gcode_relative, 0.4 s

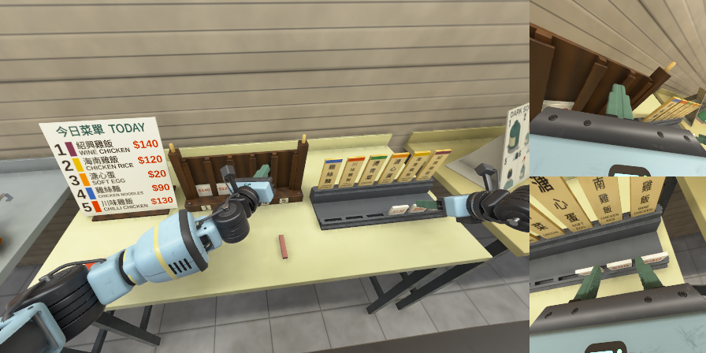R 490 -544 893, 67 0 -74, 1 -100 0, 60. L 612 -61 965, 88 -46 -10, -40 -85 34, 0. Base. Head -7 44. Camera 172 -9 1364, 71 -8 -69, -11 -99 0

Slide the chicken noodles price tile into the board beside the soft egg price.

T1 G91 G1 X0.8 Y-1.6 Z-2.3
T2 G91 G1 X1.8 Y0.4 Z0.3
